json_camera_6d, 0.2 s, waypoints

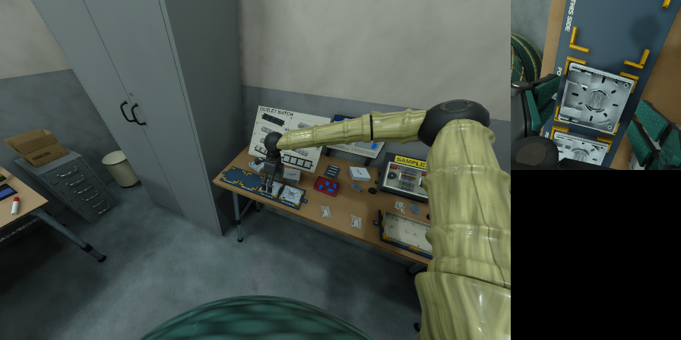R 78 65 841, 0 77 64, 46 -57 68, 96. Base. Camera 1436, 0 -76 -65
{"arm": {"position": [0.078, 0.065, 0.841], "rotation": [-0.890, -0.293, 0.349, 0.456, -0.571, 0.683], "gripper": 0.096}, "base": [0.000, 0.000, 0.000]}

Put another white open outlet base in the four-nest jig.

{"arm": {"position": [0.070, 0.027, 0.846], "rotation": [-0.869, -0.318, 0.378, 0.494, -0.557, 0.667], "gripper": 0.096}, "base": [0.000, 0.000, 0.000]}
